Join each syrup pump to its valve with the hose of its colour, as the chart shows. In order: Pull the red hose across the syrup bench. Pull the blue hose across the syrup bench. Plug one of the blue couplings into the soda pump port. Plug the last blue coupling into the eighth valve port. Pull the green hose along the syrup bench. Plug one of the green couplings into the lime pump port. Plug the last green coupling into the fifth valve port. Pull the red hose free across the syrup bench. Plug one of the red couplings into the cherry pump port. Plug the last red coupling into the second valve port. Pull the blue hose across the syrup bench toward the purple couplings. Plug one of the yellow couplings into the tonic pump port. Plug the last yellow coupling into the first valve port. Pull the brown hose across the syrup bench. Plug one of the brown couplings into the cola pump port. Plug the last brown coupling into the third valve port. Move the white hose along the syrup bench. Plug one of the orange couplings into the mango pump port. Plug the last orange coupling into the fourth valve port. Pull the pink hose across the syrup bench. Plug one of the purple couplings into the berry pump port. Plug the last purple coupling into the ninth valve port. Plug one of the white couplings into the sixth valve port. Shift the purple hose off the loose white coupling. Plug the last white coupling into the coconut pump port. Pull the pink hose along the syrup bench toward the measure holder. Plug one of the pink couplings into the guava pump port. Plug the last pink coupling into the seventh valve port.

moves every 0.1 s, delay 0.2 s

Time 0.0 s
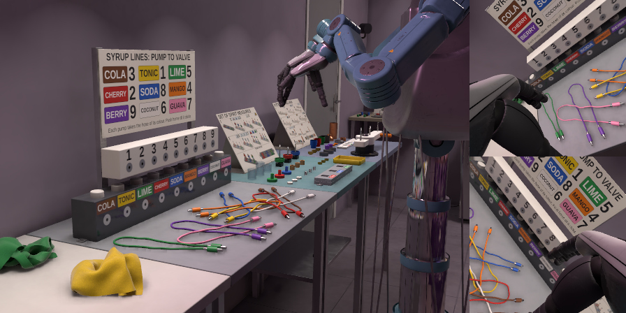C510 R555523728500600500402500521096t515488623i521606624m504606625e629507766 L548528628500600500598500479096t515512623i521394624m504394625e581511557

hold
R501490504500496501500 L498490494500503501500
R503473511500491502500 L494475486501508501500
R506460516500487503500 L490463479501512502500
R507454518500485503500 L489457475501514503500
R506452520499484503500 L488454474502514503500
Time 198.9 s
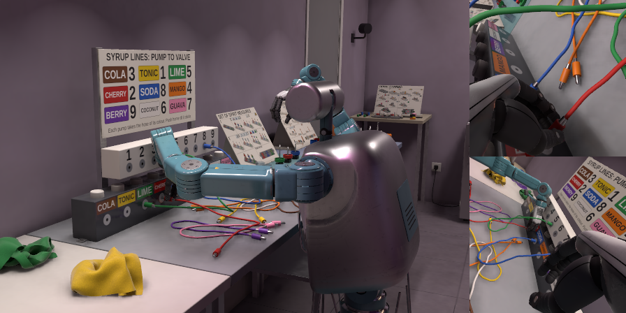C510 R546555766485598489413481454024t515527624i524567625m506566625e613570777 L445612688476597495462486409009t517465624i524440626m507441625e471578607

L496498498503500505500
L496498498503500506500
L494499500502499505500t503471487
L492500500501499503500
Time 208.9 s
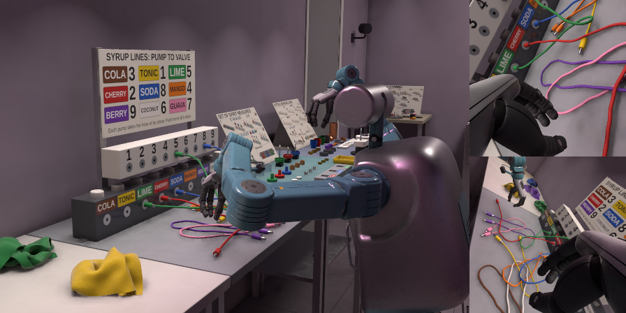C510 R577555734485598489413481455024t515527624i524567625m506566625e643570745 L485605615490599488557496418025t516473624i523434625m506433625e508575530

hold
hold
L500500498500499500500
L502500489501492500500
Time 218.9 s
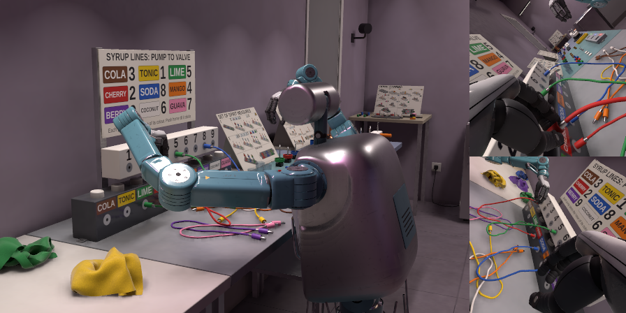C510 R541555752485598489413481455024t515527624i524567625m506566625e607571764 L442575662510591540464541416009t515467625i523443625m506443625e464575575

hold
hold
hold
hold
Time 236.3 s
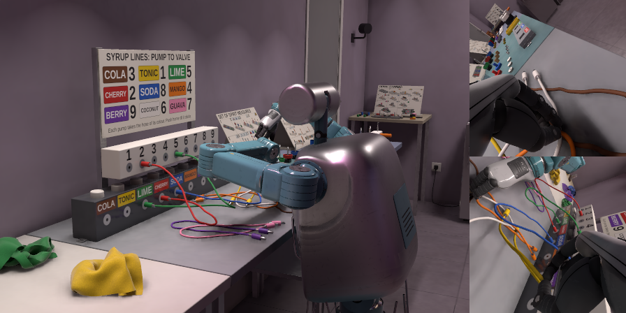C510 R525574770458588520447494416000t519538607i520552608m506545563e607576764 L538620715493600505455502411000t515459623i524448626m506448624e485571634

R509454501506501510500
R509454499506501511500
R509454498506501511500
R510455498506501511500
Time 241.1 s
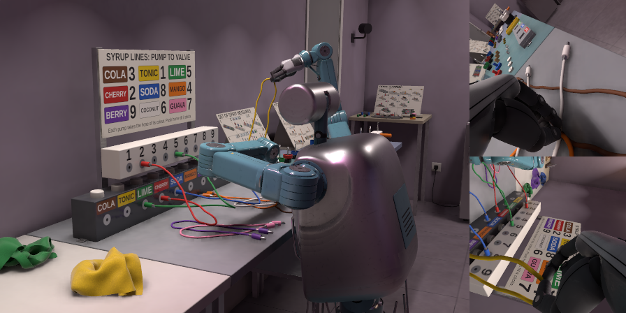C510 R535519769427556539447489416000t519538607i520552608m506545563e597559763 L538620715493600505455502411000t515459624i523448625m506448625e485570634

hold
hold
hold
hold
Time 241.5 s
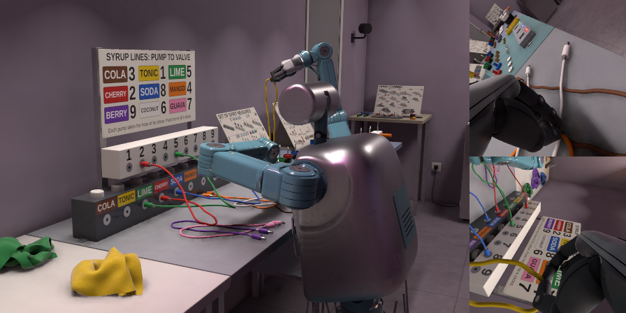C510 R535519769427556539447489416000t519538607i520552608m506545563e597559763 L538620715493600505455502411000t515459624i523448625m506448625e485570634

hold
hold
hold
hold
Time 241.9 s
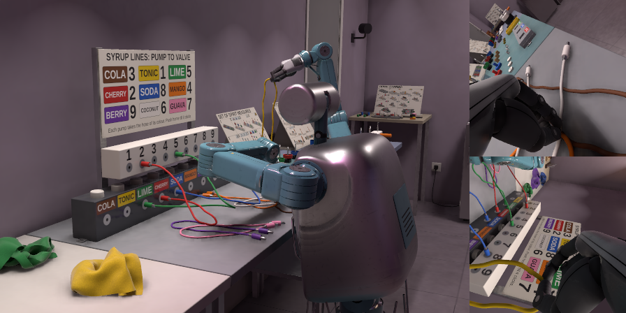C510 R535519769427556539447489416000t519538607i520552608m506545563e597559763 L538620715493600505455502411000t515459624i523448625m506448625e485570634

hold
hold
hold
hold
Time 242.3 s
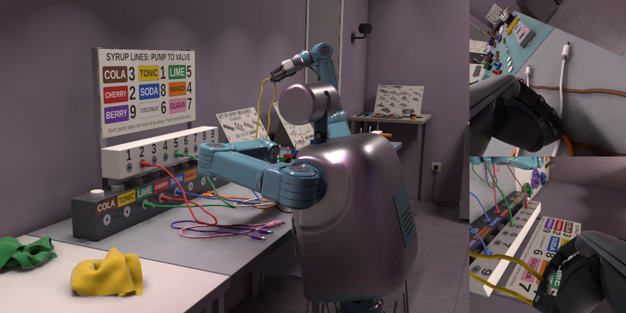C510 R535519769427556539447489416000t519538607i520552608m506545563e597559763 L538620715493600505455502411000t515459624i523448625m506448625e485570634

hold
hold
hold
hold
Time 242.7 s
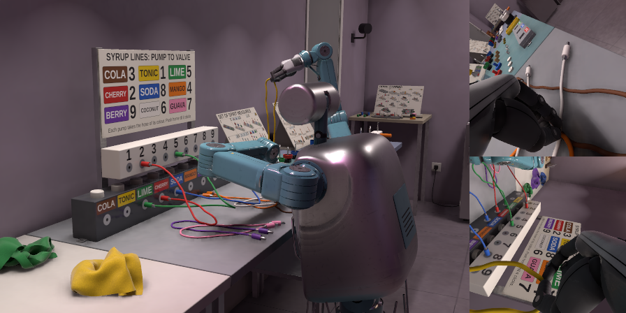C510 R535519769427556539447489416000t519538607i520552608m506545563e597559763 L538620715493600505455502411000t515459624i523448625m506448625e485570634

hold
hold
hold
hold
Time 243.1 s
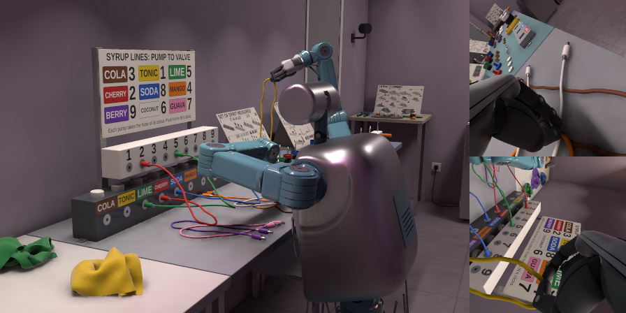C510 R535519769427556539447489416000t519538607i520552608m506545563e597559763 L538620715493600505455502411000t515459624i523448625m506448625e485570634

L499500498
L494488492500498500500t501503501i500498500m500498501
L488475485501495499500t500508501i501493500m500493501
L482466477501494498500t500511500i500487500m500488500e483478474
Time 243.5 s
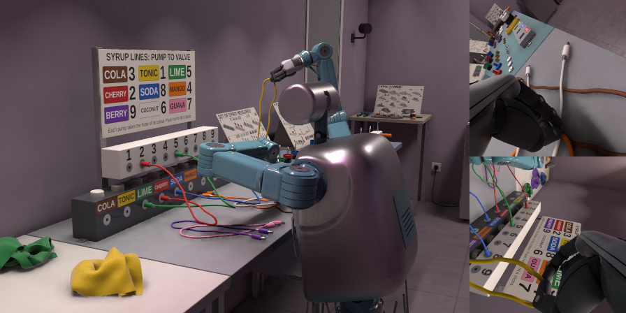C510 R535519769427556539447489416000t519538607i520552608m506545563e597559763 L537619713493600505456501410000t515460624i523448625m506447625e484569633

L477464471501494498500t500510500i500487500m500488500e480476466
L474465467501494498500t500507500i500492500e480480462
L472468465501494498500m500497500e480487459
L470470464500495498500e482490457
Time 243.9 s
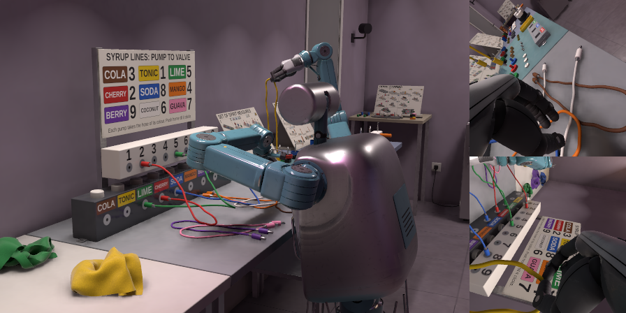C510 R535519769427556539447489416000t519538607i520552608m506545563e597559763 L528604702495600507464505407022t515471624i524434625m506434625e476560619

L470472464500495499500e485490456
L470474463501494499500e487493454
L469476462501494498500e490495452
L468477461500494498500e492498450
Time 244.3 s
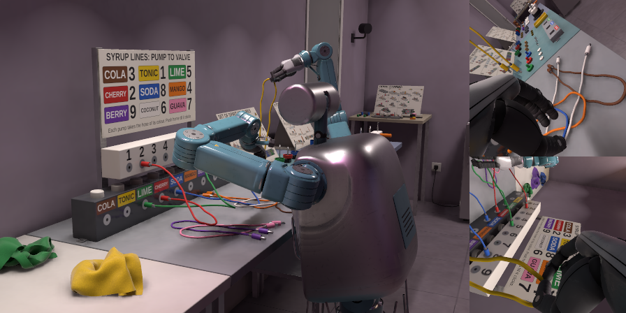C510 R535519769427556539447489416000t519538607i520552608m506545563e597559763 L516592686496600509472507404024t515473624i524434625m506434625e469557600

L469478460500494498500
L469480460501494499500
L468481460501494499500
L469482458501494498500
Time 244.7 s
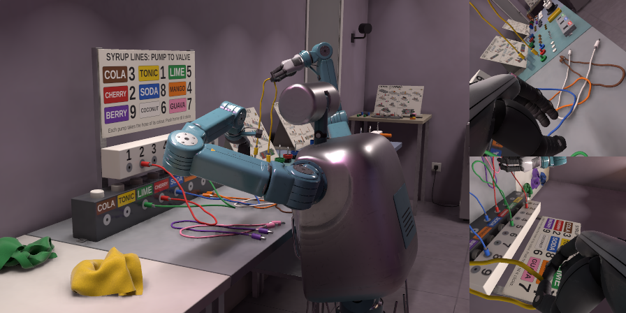C510 R535519769427556539447489416000t519538607i520552608m506545563e597559763 L503583669498599511481510402024t515473624i524434625m506434625e467557578

L469483457501494498500
L470484457501494499500e511506453
L471484456501494499500e514505457
L472484455501494498500e516507458
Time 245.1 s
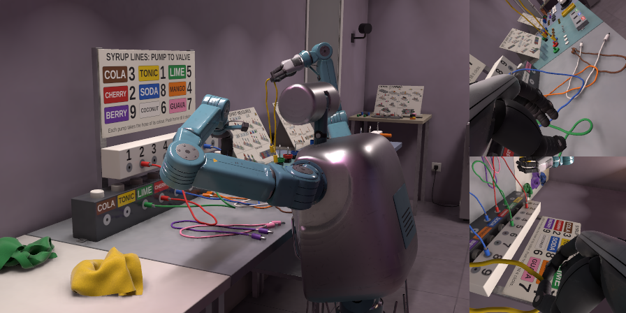C510 R535519769427556539447489416000t519538607i520552608m506545563e597559763 L490575651499599513490513401024t515473624i524434625m506434625e470560558

L473485455501494498500
L474486454501494499500
L476486453501494499500
L477485452501494499500
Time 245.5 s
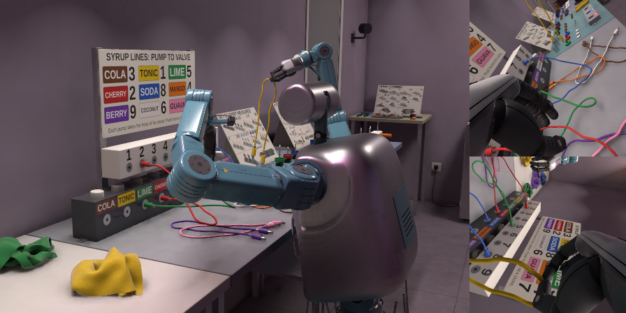C510 R535519769427556539447489416000t519538607i520552608m506545563e597559763 L478569632500599515500515401024t515473624i524434625m506434625e478564541

L478485452501494499500
L480484452501495499500
L481483452501495499500
L480482453500495499500
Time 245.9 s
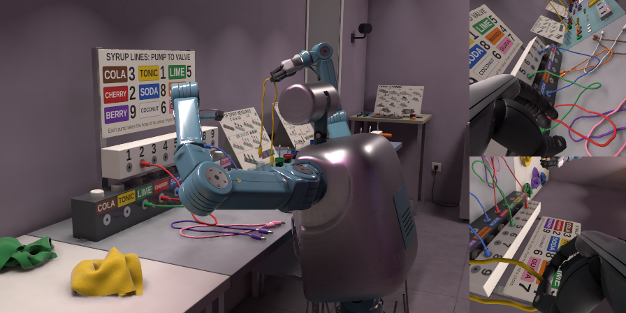C510 R535519769427556539447489416000t519538607i520552608m506545563e597559763 L469562611500598518508518402024t515473624i524434625m506434625e486568530

L480481454500496499500
L481481459500497500500e507495496
L483484467500497500500e504493498
L489490481
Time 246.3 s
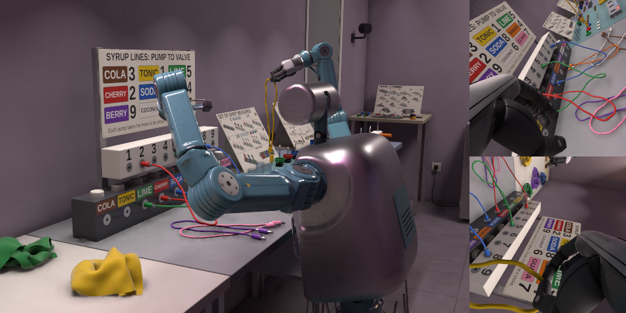C510 R535519769427556539447489416000t519538607i520552608m506545563e597559763 L461554592500598519514519403024t515473624i524434625m506434625e490567526

hold
hold
hold
hold
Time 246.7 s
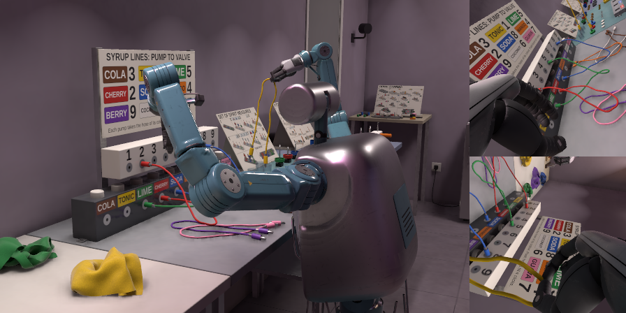C510 R535519769427556539447489416000t519538607i520552608m506545563e597559763 L459552587500598519516519403024t515473624i524434625m506434625e491566526

L500500500
hold
hold
hold
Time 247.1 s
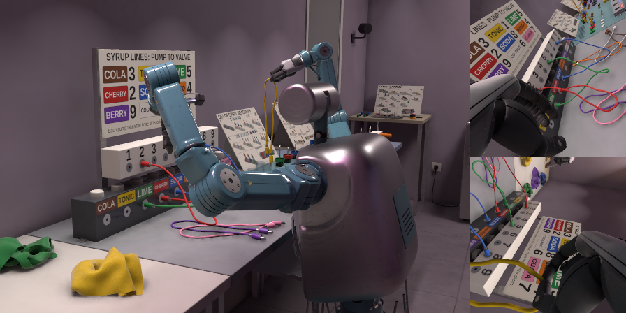C510 R535519769427556539447489416000t519538607i520552608m506545563e597559763 L459552587500598519516519403024t515473624i524434625m506434625e490566526

hold
hold
hold
hold
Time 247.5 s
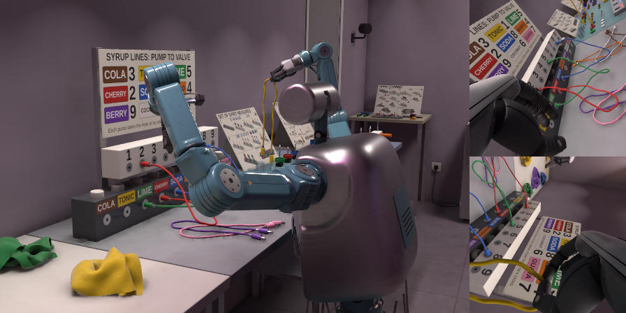C510 R535519769427556539447489416000t519538607i520552608m506545563e597559763 L459552587500598519516519403024t515473624i524434625m506434625e490566526

hold
hold
hold
hold
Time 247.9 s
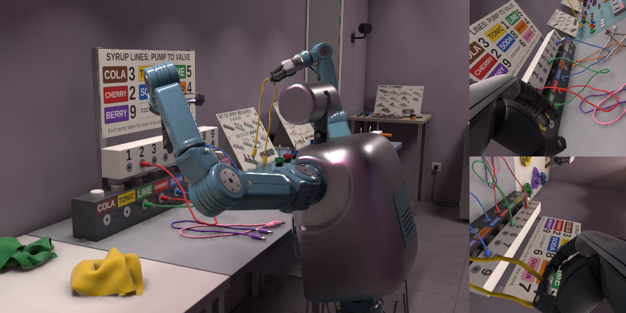C510 R535519769427556539447489416000t519538607i520552608m506545563e597559763 L459552587500598519516519403024t515473624i524434625m506434625e490566526

hold
hold
hold
hold
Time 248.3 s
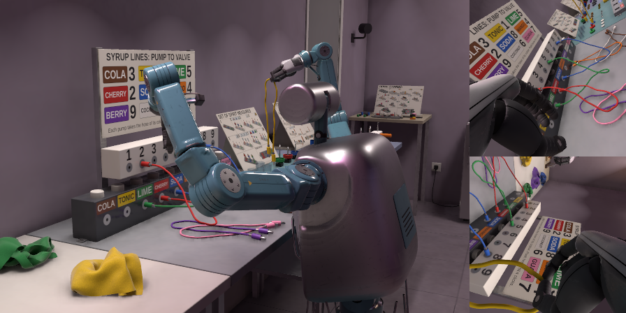C510 R535519769427556539447489416000t519538607i520552608m506545563e597559763 L459552587500598519516519403024t515473624i524434625m506434625e490566526

hold
hold
hold
hold
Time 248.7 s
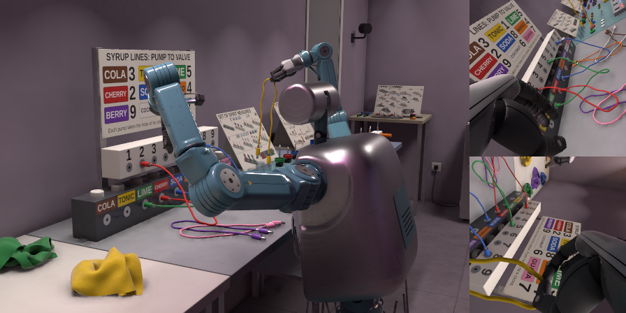C510 R535519769427556539447489416000t519538607i520552608m506545563e597559763 L459552587500598519516519403024t515473624i524434625m506434625e490566526

hold
hold
hold
hold
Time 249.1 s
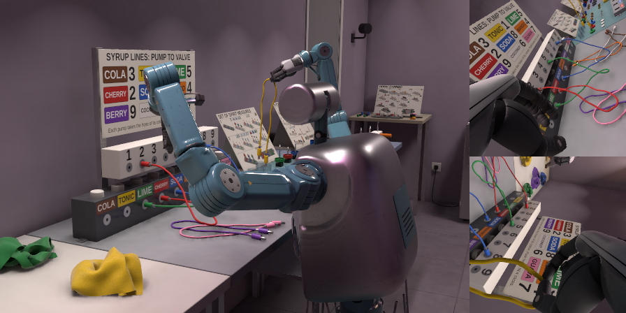C510 R535519769427556539447489416000t519538607i520552608m506545563e597559763 L459552587500598519516519403024t515473624i524434625m506434625e490566526

hold
hold
hold
hold
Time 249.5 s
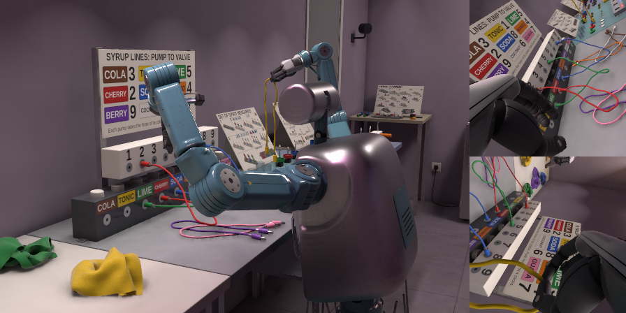C510 R535519769427556539447489416000t519538607i520552608m506545563e597559763 L459552587500598519516519403024t515473624i524434625m506434625e490566526

hold
hold
hold
hold
